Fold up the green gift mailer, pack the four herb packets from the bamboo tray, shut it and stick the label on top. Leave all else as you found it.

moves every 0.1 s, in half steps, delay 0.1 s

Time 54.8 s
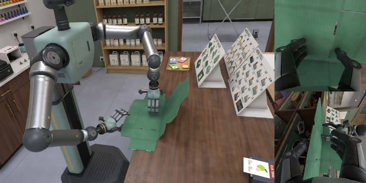C532 R465700490574517565512402513060t500460645i523538646m500538646r477538646e395636392 L512701516499600499522501598081t500551645i523452647m500453647r477453646e505601584

hold
Lm500498500
R502486501497500501500
R504468500494498506500
R515452498488498511500 Lt500497501
R530438497482498517500 Lr500498501
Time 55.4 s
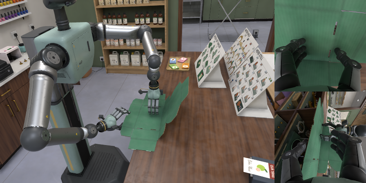C532 R467695490573524564517403517063t500458645i523538646m500538646r477538646e394630389 L512701516499600499521501598081t500550645i523452647m500452646r477452646e505601583

R544436497478498520500t500503500 L498520503
R555442494477500518500t500506500
R566458492477500518500t500508500 L497520505
R574476492478500520500 Li500501500
R576494491478500520500t500510499e569476503
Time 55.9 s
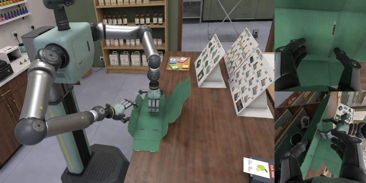C532 R481684487565549557534413536064t500456645i523538646m500538646r477538646e400618385 L513701516500600499520501598081t500549645i523451647m500451646r477451647e505601583

R573512489478500517500t500509499e576482510 Lm500501501
R555514492484500511500t500508499 Lm500501500
R528506496492500505500 Li500501500r500500501
Lr500501500
Rt500503500 Lm500502500
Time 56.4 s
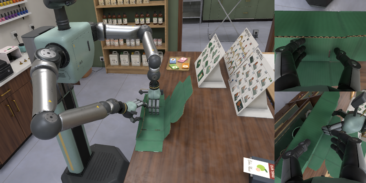C532 R491687485560561552542421545057t500464644i523538646m500538646r477538646e411616386 L513701516500600499521501598081t500549645i523452646m500451646r477451647e505601583

hold
Rt500501501
R486498500499498502500t500500501
R456492499499496506500t500499501 Lr500502500
R434502485500494507500t500497500
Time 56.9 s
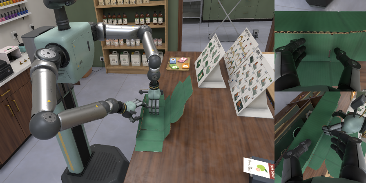C532 R486686485558563552543422546056t500465645i523538646m500538646r477538646e409614385 L513701516500600499521501598081t500549645i523452646m500451646r477451646e505601583

R423522464503490507500t500497500 Lm500502501r500502501
R435530450506490501500t500497500
R464522445510496495500 Lt500499500
R483518444512500491500t500498500 Lm500502501r500502501
R489518442512500489500
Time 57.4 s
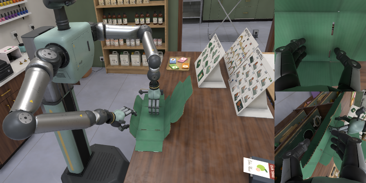C532 R473691472556558559540419542059t500461645i523538646m500538646r477538646e390609382 L513701516500600499521501598080t500550645i523452646m500452647r477451647e505601583

R493512458508500491500 Lm500503500
R497504482505500496500 Lr500503500
hold
R501500503
Lt500498501
hold
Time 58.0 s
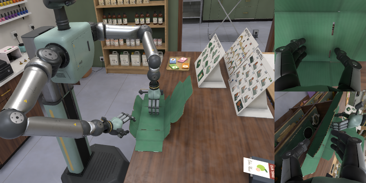C532 R472693466558553562537415539060t500461645i523538646m500538646r477538646e386607382 L513701515500600499521501598080t500550645i523452646m500452646r477452646e505601583

hold
R501500503
Lt500497501
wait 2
R521504482500490500500
R543504465500480500500
R562486475499476502500 Li500500501
R571468499497476501500 Lm500502501
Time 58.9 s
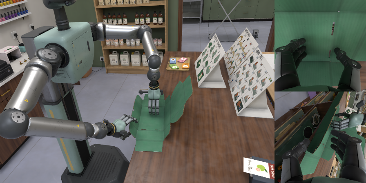C532 R478693462552553567533415542060t500461645i523538646m500538646r477538646e391608382 L513701515500600499521501598080t500550645i523452646m500452646r477452646e505601583

R568464523498478499500e570502506
R559470541500478500500
R543480555499476502500
R528490565499478502500 Lm500502500
R512498560498478499500t500501500
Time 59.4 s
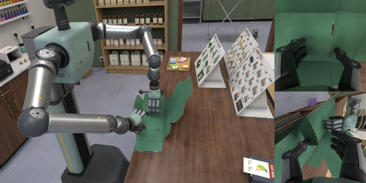C532 R493686471536554576523416549061t500460645i523538646m500538646r477538646e410610385 L513701516499600499521501598080t500550645i523452647m500452647r477453647e505601583

R496506547498476499500
R491508537500474500500 Li500499500
R490510539500474500500t500501500
R486514534500476500500
R479516530500476500500 Lr500501501
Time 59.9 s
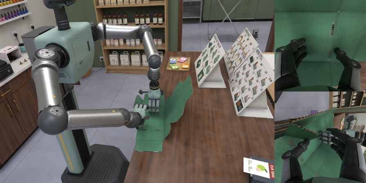C532 R491688483517554583511416553060t500460645i523538646m500538646r477538646e422612389 L513701516500600499521501598080t500550645i523452647m500452647r477453647e505601583

R474516526500474500500t500501500e537498516
R477516526500476500500
R486510515499486502500
R498502503 Li500500499
R509492489500508500500
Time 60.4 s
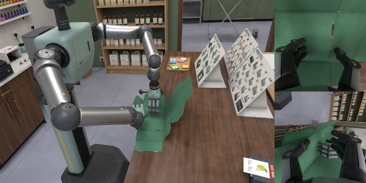C532 R486692488502554584501416554059t500462645i523538646m500538646r477538646e428612392 L513701516500600499521501598079t500549645i523452647m500452647r477452647e505601583

R522482476500518500500t500499500
R527478468500522500500 Lr500501500
R527478468500522500500 Li500500501
R517484461500526500500t500498500
R508488453500528500500t500499500 Lm500501500
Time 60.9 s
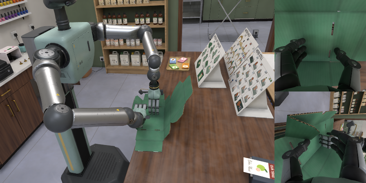C532 R492687480516554583510416553059t500461645i523538646m500538646r477538646e419610388 L513701516500600499521501598079t500549645i523452646m500452647r477452647e505601583

R502492447500530500500
R505492447501526498500
R516498451506504499500
R530502452508480498500
R537502452508468498500 Li500501500r500500501
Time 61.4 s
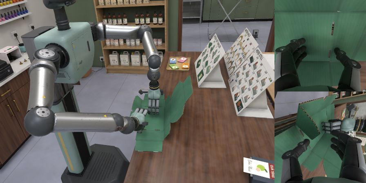C532 R495686465529552581518414549060t500461645i523538646m500538646r477538646e413609385 L513701516500600499521501598079t500549645i523452647m500452647r477452647e505601583

R537504452510466499500 Lt500498500
R536504454510468499500
R537502455508470498500
R549504460506476499500
R564508465504482500500 Lt500499501
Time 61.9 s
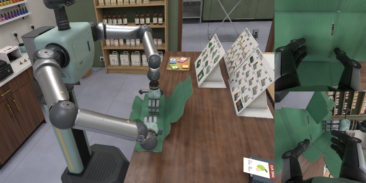C532 R505687452505543590502410543060t500461645i523538646m500538646r477538646e436609395 L513701516500600499521501598079t500549645i523452647m500452647r477452647e505601584

R577512470
R583516484500496500500e587532592 Lm500500501
R562526525498488499500
R530530561498480499500 Lr500499500
R496510559e522508533
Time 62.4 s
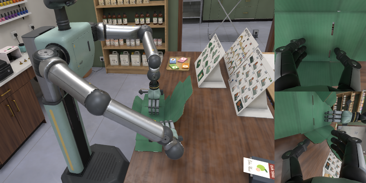C532 R523692450493542591497409542060t500460645i523538646m500538646r477538646e458616420 L513701516500600499521501598079t500550645i523452647m500453647r477453647e505601584

R466486533500504500500e478474456 L494522506m500499500
R450472516500512500500e447472422
R448472531499512502500 L494520506
R455474550499514502500 Li500499500
R471480565500516500500
